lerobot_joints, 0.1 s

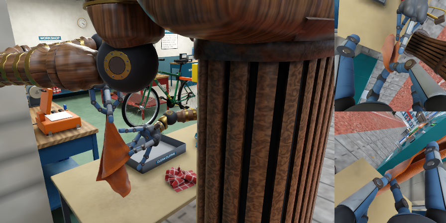R joints 71 53 -113 110 111 -44 14, 517 -5 300, -3 93 -37, 100 4 3, 0, tips 0 -9 183, 128 0 172, 0 9 183, -118 0 176. L joints 38 87 -82 123 91 -99 153, 543 77 512, 0 0 -100, -37 -93 0, 0, tips 0 10 175, 116 0 177, 2 -10 173, -116 0 177. Torso joints 574. Base. Camera -329 498 789, 72 -63 -29, -66 -75 -3
{"right_j1.pos": 70.7, "right_j2.pos": 53.2, "right_j3.pos": -113.3, "right_j4.pos": 110.5, "right_j5.pos": 111.2, "right_j6.pos": -43.9, "right_j7.pos": 13.9, "right_grip.pos": 0, "right_thumb_x.pos": 0.0, "right_thumb_y.pos": -8.5, "right_thumb_z.pos": 182.7, "right_index_x.pos": 128.1, "right_index_y.pos": 0.0, "right_index_z.pos": 171.7, "right_middle_x.pos": 0.2, "right_middle_y.pos": 9.3, "right_middle_z.pos": 183.5, "right_ring_x.pos": -118.0, "right_ring_y.pos": 0.0, "right_ring_z.pos": 175.9, "left_j1.pos": 37.5, "left_j2.pos": 86.9, "left_j3.pos": -81.8, "left_j4.pos": 122.7, "left_j5.pos": 91.5, "left_j6.pos": -98.7, "left_j7.pos": 153.1, "left_grip.pos": 0, "left_thumb_x.pos": 0.0, "left_thumb_y.pos": 10.2, "left_thumb_z.pos": 174.7, "left_index_x.pos": 115.7, "left_index_y.pos": 0.0, "left_index_z.pos": 176.9, "left_middle_x.pos": 1.9, "left_middle_y.pos": -9.5, "left_middle_z.pos": 173.4, "left_ring_x.pos": -115.9, "left_ring_y.pos": 0.0, "left_ring_z.pos": 176.9, "t1.pos": 574.1, "forward.pos": 0.0, "left.pos": 0.0, "turn_left.pos": 0.0}

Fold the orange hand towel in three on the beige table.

{"right_j1.pos": 68.7, "right_j2.pos": 58.6, "right_j3.pos": -113.1, "right_j4.pos": 113.8, "right_j5.pos": 107.6, "right_j6.pos": -43.3, "right_j7.pos": 19.3, "right_grip.pos": 0, "right_thumb_x.pos": 0.0, "right_thumb_y.pos": 30.0, "right_thumb_z.pos": 156.1, "right_index_x.pos": 129.4, "right_index_y.pos": 0.0, "right_index_z.pos": 171.5, "right_middle_x.pos": 0.2, "right_middle_y.pos": -43.9, "right_middle_z.pos": 142.2, "right_ring_x.pos": -116.3, "right_ring_y.pos": 0.0, "right_ring_z.pos": 176.9, "left_j1.pos": 39.0, "left_j2.pos": 86.6, "left_j3.pos": -81.8, "left_j4.pos": 124.2, "left_j5.pos": 91.5, "left_j6.pos": -98.8, "left_j7.pos": 154.2, "left_grip.pos": 0, "left_thumb_x.pos": 0.0, "left_thumb_y.pos": -10.4, "left_thumb_z.pos": 159.6, "left_index_x.pos": 115.6, "left_index_y.pos": 0.0, "left_index_z.pos": 176.9, "left_middle_x.pos": 0.0, "left_middle_y.pos": 19.4, "left_middle_z.pos": 151.1, "left_ring_x.pos": -115.6, "left_ring_y.pos": 0.0, "left_ring_z.pos": 177.1, "t1.pos": 574.1, "forward.pos": -0.1, "left.pos": 0.0, "turn_left.pos": 0.0}
